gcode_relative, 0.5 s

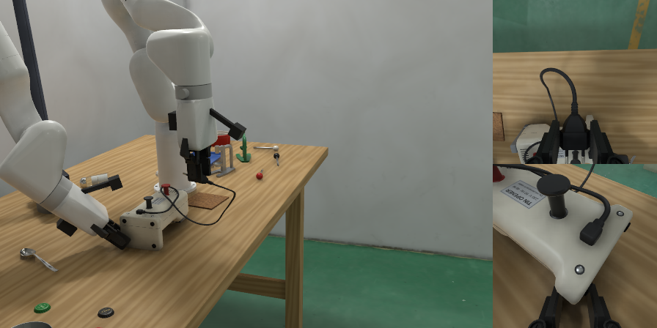R 346 45 31, 18 68 -71, 97 -25 0, 29. L 459 199 188, 2 1 -100, 57 -82 0, 34. Camera 1381 -298 502, -80 53 -28, 56 83 -2

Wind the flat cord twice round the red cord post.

T1 G91 G1 X0.0 Y0.1 Z0.0 A0.0 B0.0 C0.0 S0.0
T2 G91 G1 X-84.0 Y11.0 Z-22.7 A-0.5 B1.0 C-31.2 S0.0
